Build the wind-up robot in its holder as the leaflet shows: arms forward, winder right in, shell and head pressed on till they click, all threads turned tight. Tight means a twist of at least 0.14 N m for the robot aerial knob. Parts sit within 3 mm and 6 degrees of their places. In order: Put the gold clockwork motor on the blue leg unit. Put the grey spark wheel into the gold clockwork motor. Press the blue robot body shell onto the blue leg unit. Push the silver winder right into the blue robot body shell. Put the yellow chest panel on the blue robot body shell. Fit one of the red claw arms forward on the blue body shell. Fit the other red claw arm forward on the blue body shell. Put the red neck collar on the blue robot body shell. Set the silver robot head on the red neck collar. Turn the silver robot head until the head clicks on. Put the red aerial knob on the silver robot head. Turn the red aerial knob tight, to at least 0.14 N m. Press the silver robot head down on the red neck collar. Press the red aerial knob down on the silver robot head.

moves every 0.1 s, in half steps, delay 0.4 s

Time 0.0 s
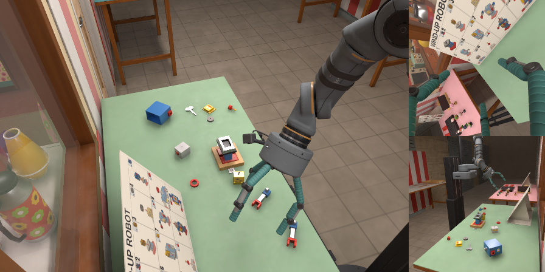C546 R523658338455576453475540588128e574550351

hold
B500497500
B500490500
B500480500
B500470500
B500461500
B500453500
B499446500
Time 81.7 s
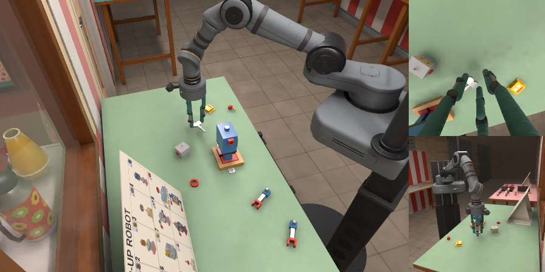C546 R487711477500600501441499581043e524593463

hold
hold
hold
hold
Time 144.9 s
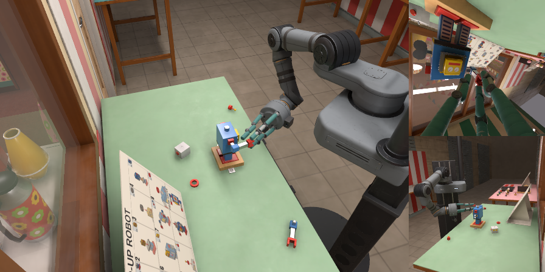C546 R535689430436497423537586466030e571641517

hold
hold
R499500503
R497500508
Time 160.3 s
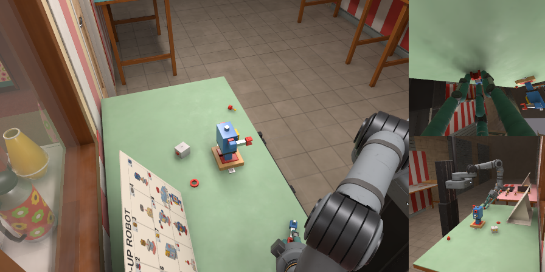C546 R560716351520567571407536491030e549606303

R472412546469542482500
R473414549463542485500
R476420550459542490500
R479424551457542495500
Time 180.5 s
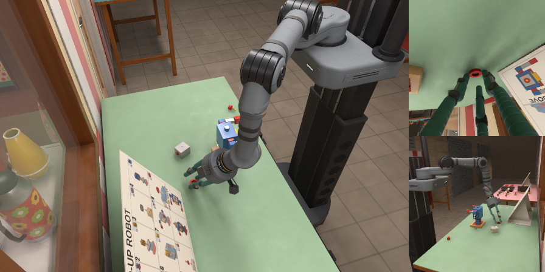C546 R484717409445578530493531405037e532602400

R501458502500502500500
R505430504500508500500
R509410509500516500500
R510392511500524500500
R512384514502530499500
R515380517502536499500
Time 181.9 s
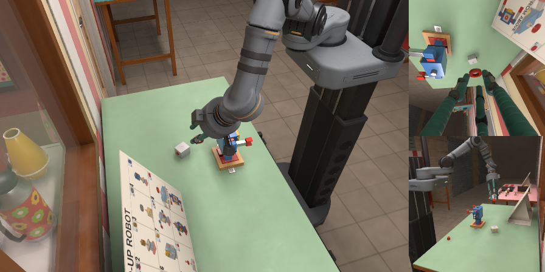C546 R493661418465579550450530418037e539555413

R549574547502520499500
R526576525501512497500
R509564509
R503536501
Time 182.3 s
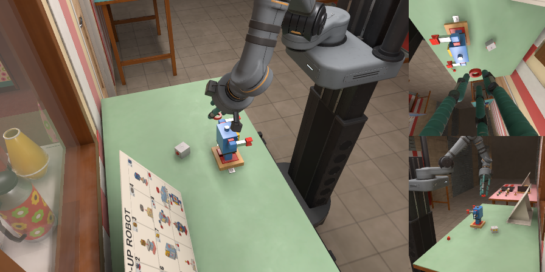C546 R509659435478579558432530433037e541550416

hold
R500500500
hold
hold
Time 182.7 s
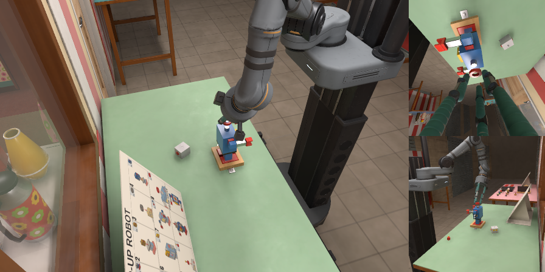C546 R514674440483578560427532439037e536560410

R500502496
R502506495
R502508495
R501510497
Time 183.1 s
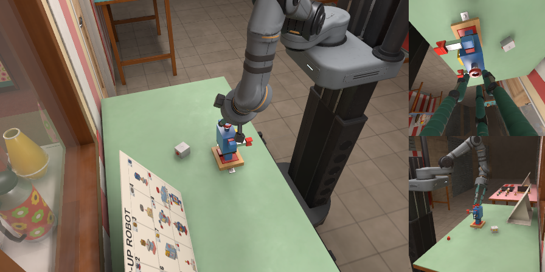C546 R514674440483579559428531438037e536559411

R500512500
R498512501
R500510500
R500510500
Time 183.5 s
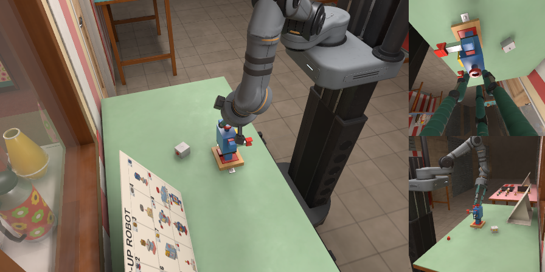C546 R514675439483579559428531438037e536561409

R500512500
hold
hold
R500500500
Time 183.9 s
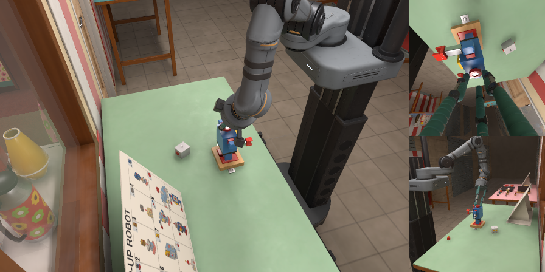C546 R514678439483579559428531438037e536563408

hold
R500500500500500500510
R500500500500500500509
hold
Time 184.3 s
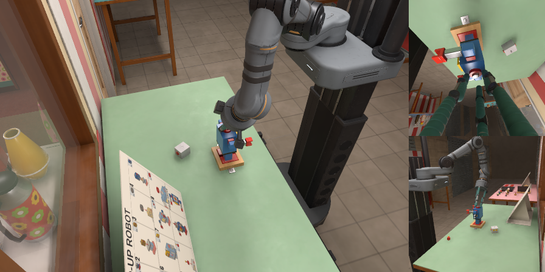C546 R514679439483579559428531438037e535564408

hold
hold
R500490496
R502474490
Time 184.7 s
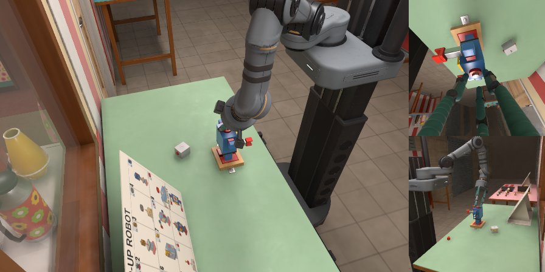C546 R515679439483579559428531438046e535564408

R492464488495502496500
R479464490490506485500
R470480498484508472500
R464502505476510463524
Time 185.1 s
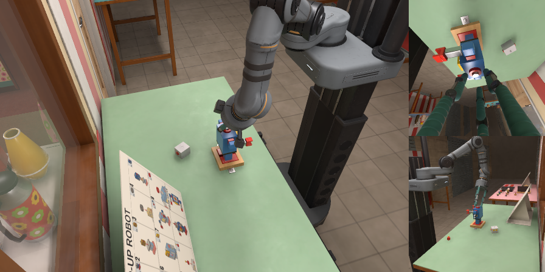C546 R514677438483579559428531438046e537562409

R466512508468512460500
R468514507462510461500
R471516508457508464500
R473516509452508468500
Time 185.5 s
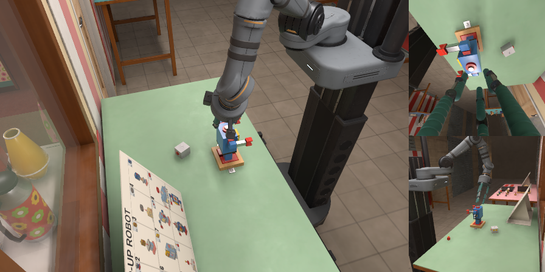C546 R509672437501587550431537438046e528556421

R473516509447508475500
R473516509444508479500
R474516511443508484500
R476516510442510491500
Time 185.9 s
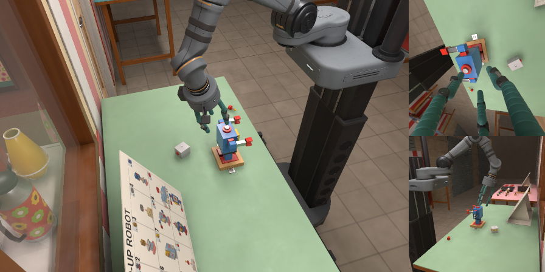C546 R503675439529593521437535431070e512558440

R478516509443510498500
R479514511445512503500
R480514510449514510500
R482516509452514516500
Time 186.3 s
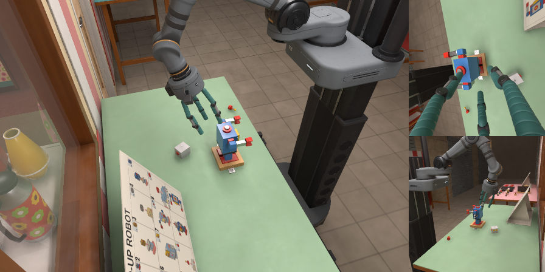C546 R498679441540590481436512424070e499562462

R482516509459516521500
R482516509465518524500
R485516510472518528500e501536564
R484516508477518530500e511536553
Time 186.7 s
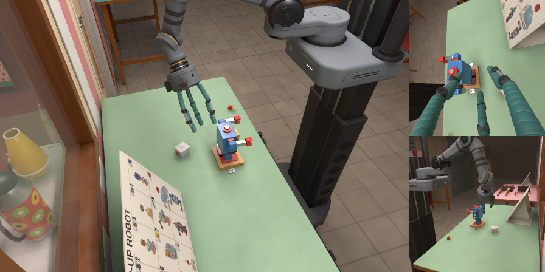C546 R494681442533579449431484430070e494567478

R483516506486520534500
R482516505496520536500
R481518507506520535500
R479520506515520535500
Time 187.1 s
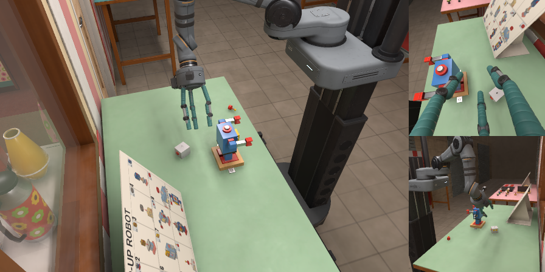C546 R490685444511568428429454446070e492575493

R474524506529520535500
R468530507540522534500
R467534506539518527500
R471536504531512518500
